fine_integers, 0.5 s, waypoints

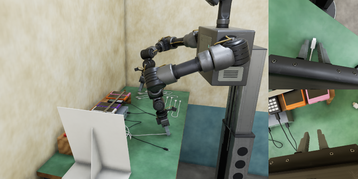R 483 -384 171, 30 -7 -95, -26 -97 0, 24. L 309 -9 15, -31 -2 -95, -7 100 0, 26. Base. Camera 485 1240 732, 3 -94 -33, -100 -3 0
48299,-38432,17129,30429,-3980,4756,2388,30897,-948,1517,1013,-28274,169,2588,0,0,0

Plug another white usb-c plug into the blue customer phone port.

48249,-38512,17174,30440,-3889,4678,2388,30926,-966,1619,1095,-28276,212,0,-1,0,4
